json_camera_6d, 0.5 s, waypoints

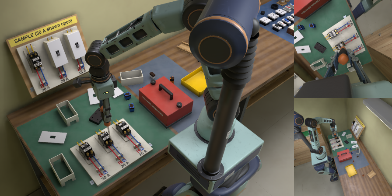R -156 57 1206, 0 70 72, 40 66 -64, 32. Base. Camera 1920, 1 -70 -71
{"arm": {"position": [-0.156, 0.057, 1.206], "rotation": [0.915, -0.287, 0.282, 0.402, 0.656, -0.639], "gripper": 0.032}, "base": [0.000, 0.000, 0.000]}

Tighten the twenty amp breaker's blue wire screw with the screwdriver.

{"arm": {"position": [-0.153, 0.055, 1.200], "rotation": [0.255, -0.690, 0.677, 0.967, 0.185, -0.175], "gripper": 0.000}, "base": [0.000, 0.000, 0.000]}
